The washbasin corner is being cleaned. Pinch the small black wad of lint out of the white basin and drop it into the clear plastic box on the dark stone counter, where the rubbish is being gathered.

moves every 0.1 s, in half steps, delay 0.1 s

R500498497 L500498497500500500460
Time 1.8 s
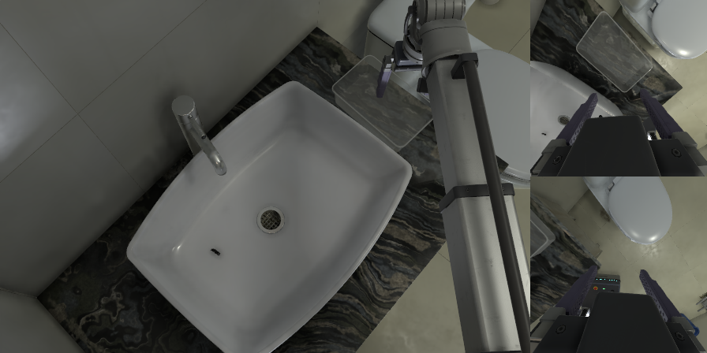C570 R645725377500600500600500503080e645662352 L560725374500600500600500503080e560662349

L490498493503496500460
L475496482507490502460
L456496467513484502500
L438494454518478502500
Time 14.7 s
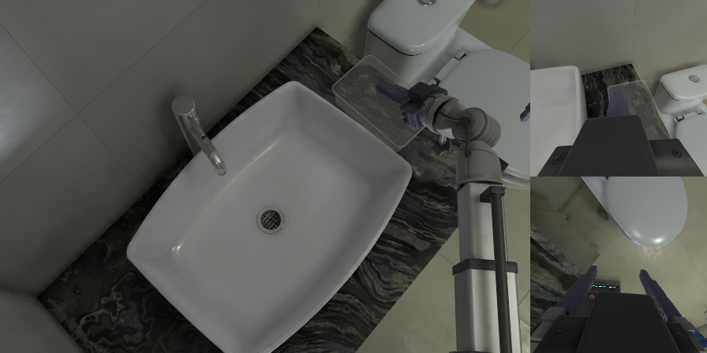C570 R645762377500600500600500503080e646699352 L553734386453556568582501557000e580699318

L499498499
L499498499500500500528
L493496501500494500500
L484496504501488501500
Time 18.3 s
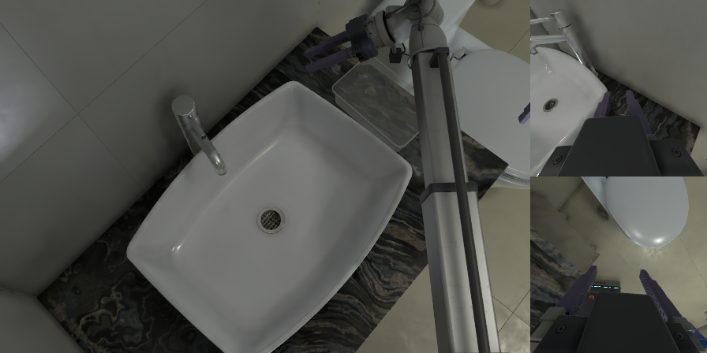C570 R645766377500600500600500503080e646703352 L514737400415553495500509600028e567703378

R500562500e500552500 L500560500e496552501
R500560497e500552500 L501558499e497552503
R500560497e500550500 L501556499e499550501
R500562497e500550500 L500554497e499550501
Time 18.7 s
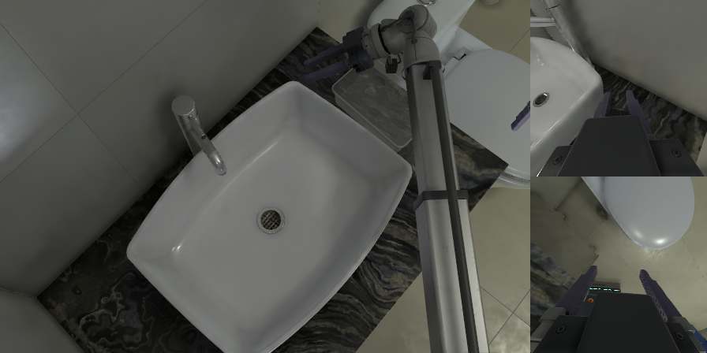C570 R645776377500600500600500503080e646713352 L514748400416554495500509600028e567713378

R500562500e500550500 L500554497e499550501
R500562500e500552500 L500554497e499552501
R500556500e500550500 L500548497e501550501
R500546497e500550500 L500538500e504550502
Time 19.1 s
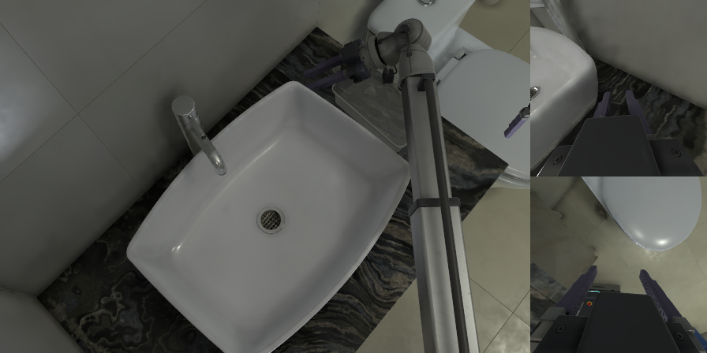C570 R645786377500600500600500503080e646723352 L514758400416554495500509600028e567723378

R500530497e500532500 L501522499e504532502
hold
L500496497
hold
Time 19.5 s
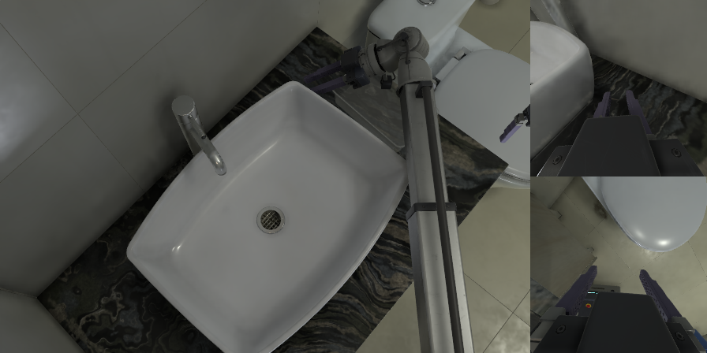C570 R645790377500600500600500503080e646728352 L514761400415553495499509600028e567728378

hold
L499498499
L496502493503496497500
L491508487503490494500
L488516481505486490500
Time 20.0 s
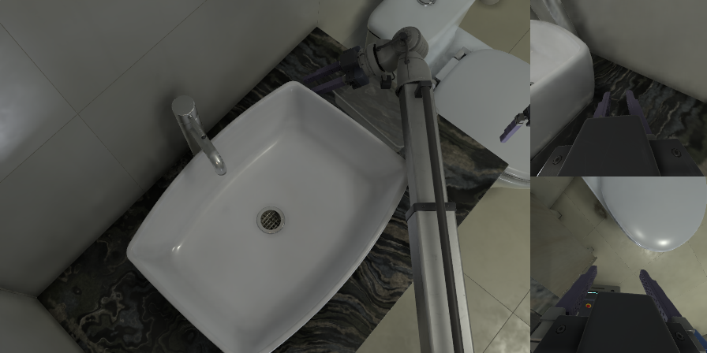C570 R645790377500600500600500503080e646727352 L513762399416554493497508600028e566727378

L486520480505484487500
L485522478506482486500
L485522478506480486500
L484522480506480486500
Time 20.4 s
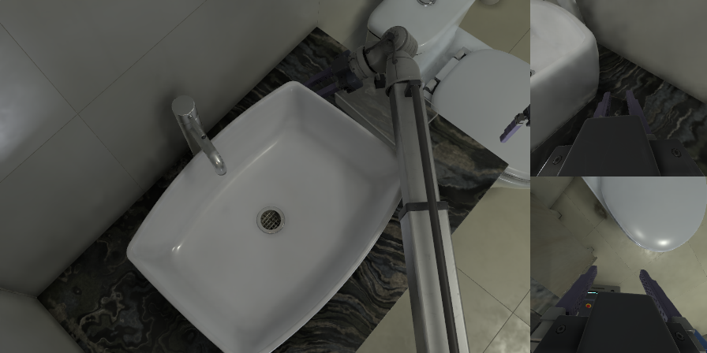C570 R645790377500600500600500503080e646727352 L511766395422561486486505599028e560727379

L484522480507480488500
L484520480507480488500
L482520478507480488500
L482516481506484489500
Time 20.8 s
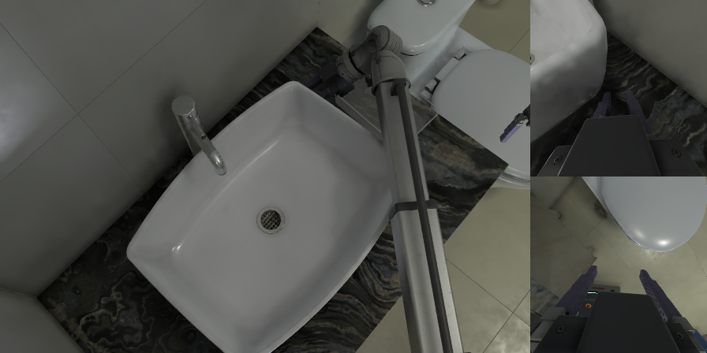C570 R645790377500600500600500503080e646727352 L507770392430568479474502596028e553727380

L483514485505486490500
L489508488502488493500
L489504491502490496500
L490502493503494497500
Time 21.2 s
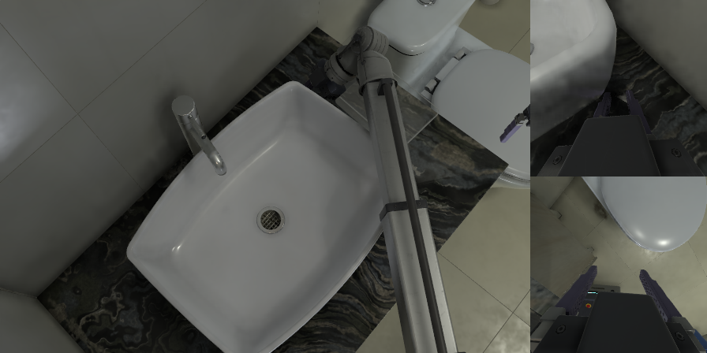C570 R645790377500600500600500503080e646727352 L505773389435572475466502594028e548727380

L492500494
L495498494501498499500
hold
hold
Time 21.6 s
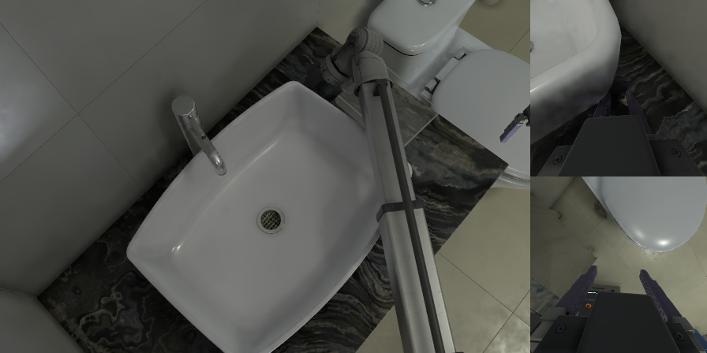C570 R645790377500600500600500503080e646727352 L504773389436573475464501593028e546727380

L499498499
L499498499500500500497
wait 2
L500498497500500500497
hold
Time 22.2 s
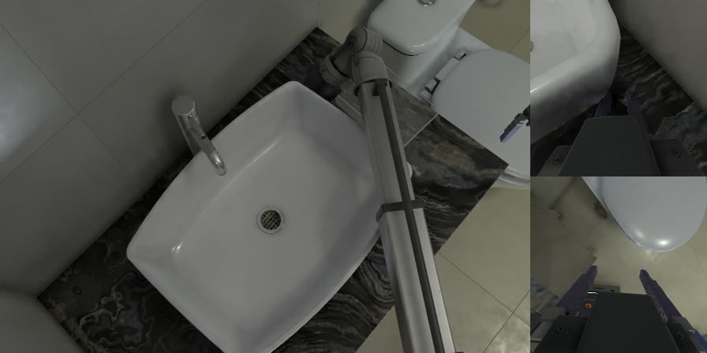C570 R645790377500600500600500503080e646727352 L503773389436573475464501593022e546727380

L500498497500500500497
hold
L500498497500500500497
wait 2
L504494502499502501500
L510492505497506503500
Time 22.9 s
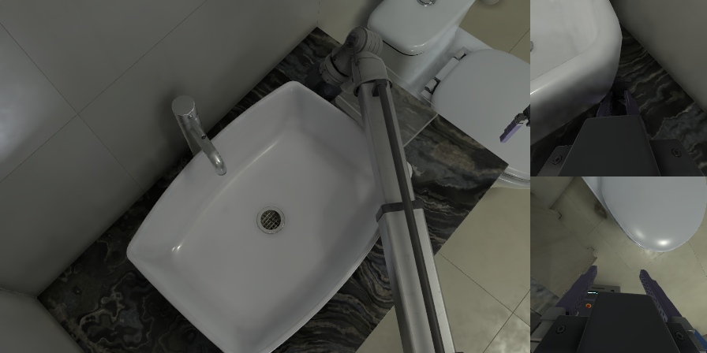C570 R645790377500600500600500503080e646727352 L504773389436573475465501593021e546727379

L517486509496510507500
L521480513495514510500
L525470518495520515500
L528464524494526520500
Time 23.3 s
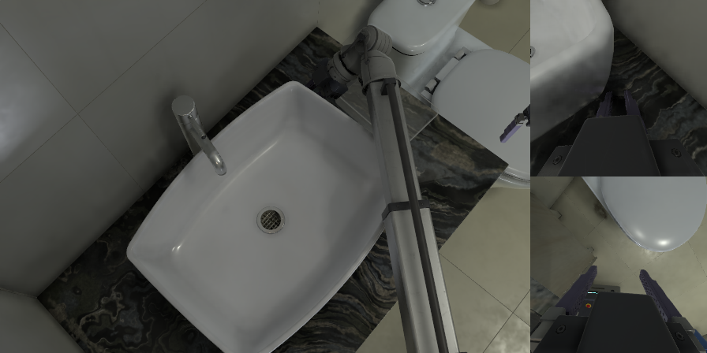C570 R645790377500600500600500503080e646727352 L507771391430568479473502596021e553727380

L527458526494528522500
L526456528494526522500
L522458526496522523500
L519460523497518520500
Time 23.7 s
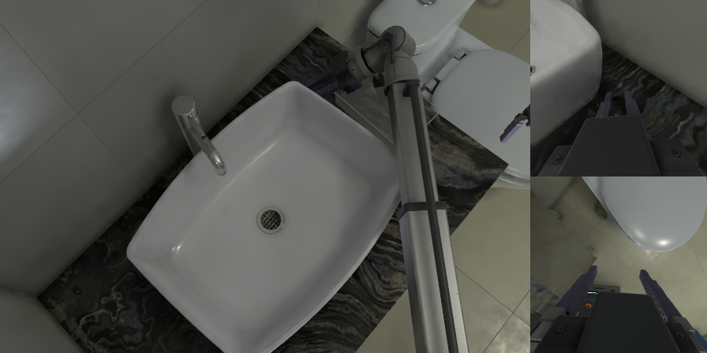C570 R645790377500600500600500503080e646727352 L512763397418557489489503599021e564727378

L514468517498514516500
L511476512500508511500
hold
L501492501501502501500
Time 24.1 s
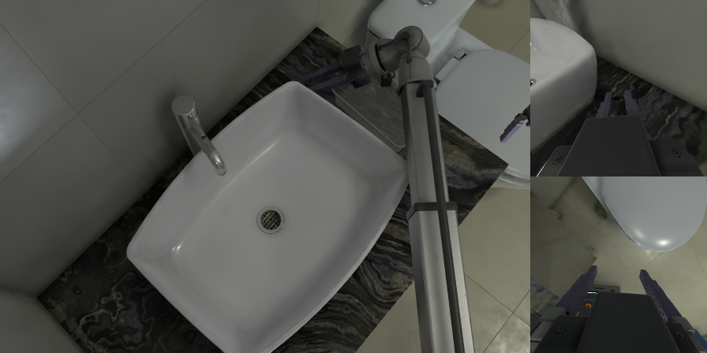C570 R645790377500600500600500503080e646727352 L514759400414550494495503600021e568727378

hold
hold
R499496499 L500496497500500500500
R499486499e500490500 L500486497e500490500
R499472499e500474500 L500472497e500474500
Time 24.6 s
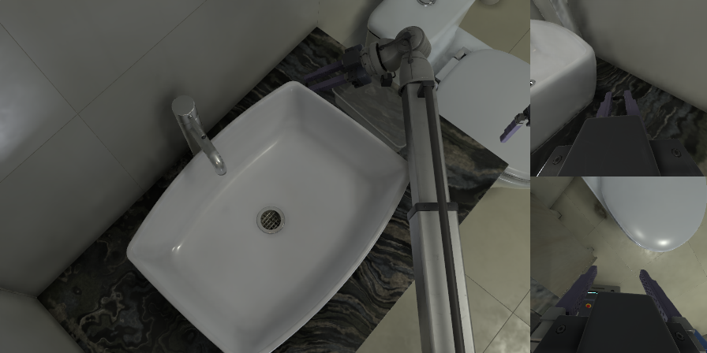C570 R645790377500600500600500503080e645727352 L514759400414550495496503600021e568727378

R501456499e500460500 L500458497e500460500
R501456499e500460500 L500456497e500460500
R501468499e500470500 L499468499e500470500
L500484500
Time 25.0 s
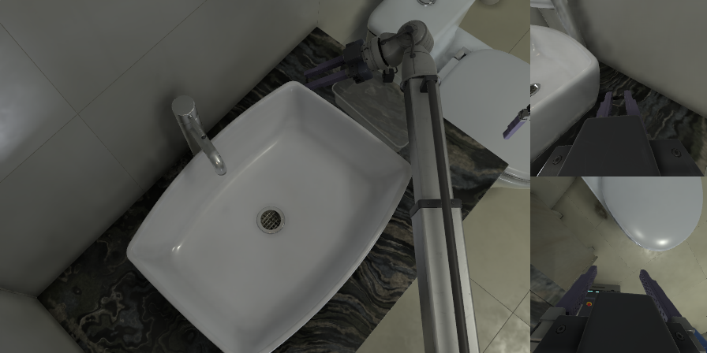C570 R645784377500600500600500503080e646720352 L514752399414550495496503600021e568720378

hold
hold
hold
hold
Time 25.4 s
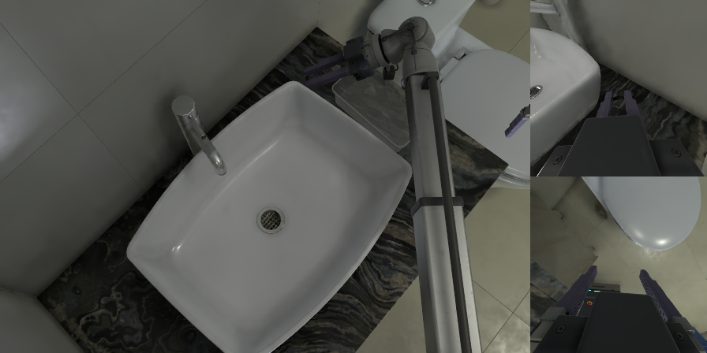C570 R645783377500600500600500503080e646720352 L514752400414550495496503600021e568720378

L513496496500502500500
L528494495501506501500
L551494493501512501500
L565496491503516500500
L580500486501520499500
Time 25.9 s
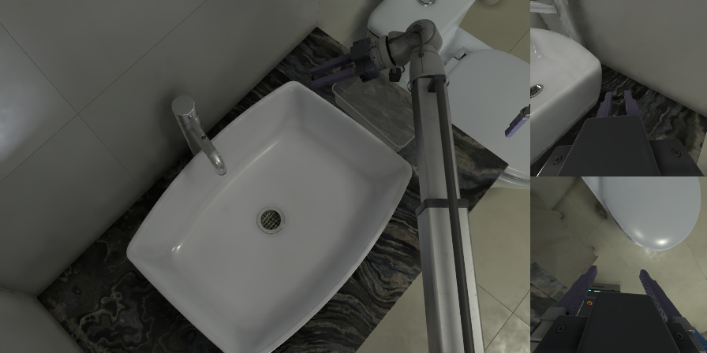C570 R645783377500600500600500503080e646720352 L520751399413549499501503600021e575720373

L587506482502522496500
L591512480500522492500
L591520480500522486500
L588530480499522482500
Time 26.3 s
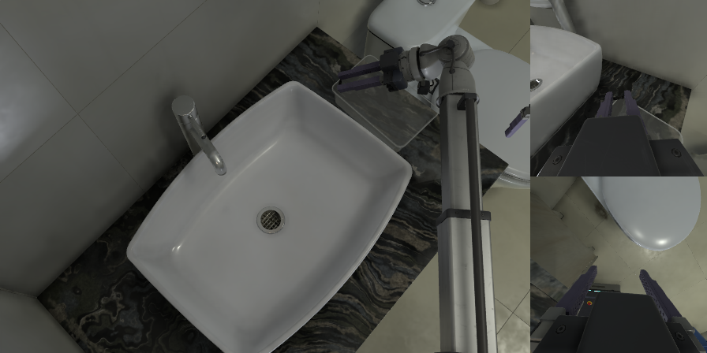C570 R645783377500600500600500503080e646720352 L537753396416552511514502599021e588720363

L584534479499522479500
L571534482496520479500
L556532486496516479500
L534524493496510484500
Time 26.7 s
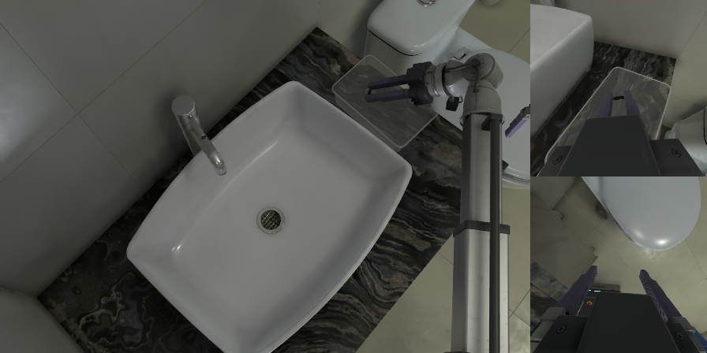C570 R645783377500600500600500503080e646720352 L552760393425563522528500596021e595720354

L520516495498506489500
L510508496
L503502497499500496500
hold
